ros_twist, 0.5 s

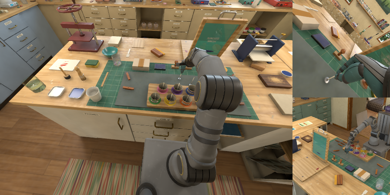R 601 -16 81, 0 0 -100, 100 0 0, 0, tips 13 33 105, 14 46 106, 6 37 61. Base. Head 6 54. Camera 12 166 572, 58 6 -81, 10 -99 0

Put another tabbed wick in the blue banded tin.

twist: {linear: {x: 0.000, y: -0.001, z: -0.005}, angular: {x: 0.00, y: 0.00, z: 0.00}}
gripper: {position: 0.000}
thumb: {thumb_x: -0.001, thumb_y: -0.006, thumb_z: 0.001}
index: {index_x: 0.000, index_y: 0.005, index_z: 0.001}
middle: {middle_x: 0.000, middle_y: 0.000, middle_z: 0.000}
cmd_vel: {linear: {x: 0.000, y: 0.000}, angular: {z: 0.000}}
head: {pan: 0.00, tilt: 0.00}
